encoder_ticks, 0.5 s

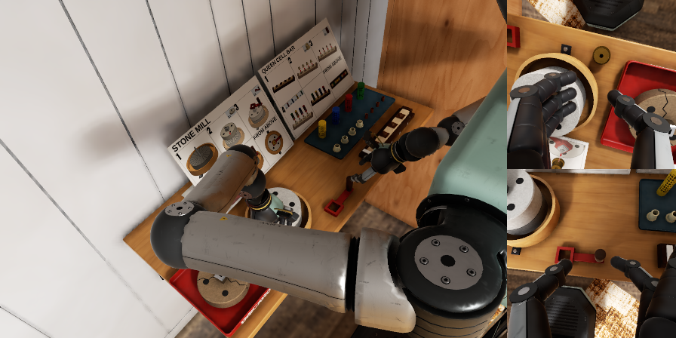R joints -7 64 -47 134 9 -56 147, 410 -227 143, 63 9 -77, 16 -99 1, 49, tips 0 -35 145, 23 101 131, 0 33 146, -23 99 133. L joints 85 25 -112 93 -60 4 75, 484 83 136, -11 -15 -98, -13 98 -14, 40, tips 0 30 145, 23 -27 146, 0 -27 146, -23 -27 146. Torso joints 904. Base. Camera 72 479 1038, 50 -44 -74, -75 -65 -13
1970,2773,1511,3570,2148,1406,3722,49,0,-35,145,23,101,131,0,33,146,-23,99,133,3017,2337,771,3109,1362,2088,2896,40,0,30,145,23,-27,146,0,-27,146,-23,-27,146,904,0,0,2048

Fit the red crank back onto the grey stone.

1926,2704,1467,3526,2385,1399,3568,49,0,-35,145,23,103,129,0,33,146,-23,102,129,3048,2287,721,3179,1344,1999,2782,41,0,31,145,23,-29,147,0,-29,147,-23,-29,147,905,0,0,2048
